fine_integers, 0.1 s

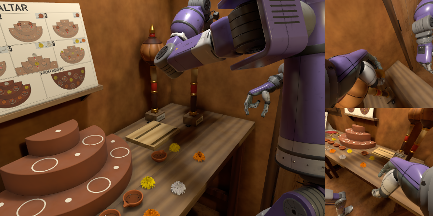R 286 -94 166, -30 29 -91, 69 72 0, 28, tips 15 17 124, 15 77 126, 6 43 75, -10 40 66. L 486 -12 391, 0 0 -100, -37 93 0, 22, tips 15 -28 124, 24 -66 125, 6 -65 125, -10 -42 56. Base. Camera -428 598 562, 87 -34 -37, -37 -93 -2
28566,-9391,16620,-10180,-25325,-2251,2779,1507,1714,12430,1549,7655,12553,606,4331,7458,-1000,4021,6599,48568,-1179,39115,-5890,30824,16,2242,1513,-2789,12389,2395,-6568,12490,637,-6494,12468,-987,-4229,5649,0,0,0

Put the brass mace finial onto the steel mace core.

28591,-9416,16617,-10181,-25326,-2254,2754,1517,1712,12430,1548,7658,12555,603,4333,7468,-978,4023,6657,48939,-1029,44915,-6427,30716,17,758,1713,-4089,12089,2287,-5850,12304,637,-5994,12369,-987,-4329,5549,1,2,-3
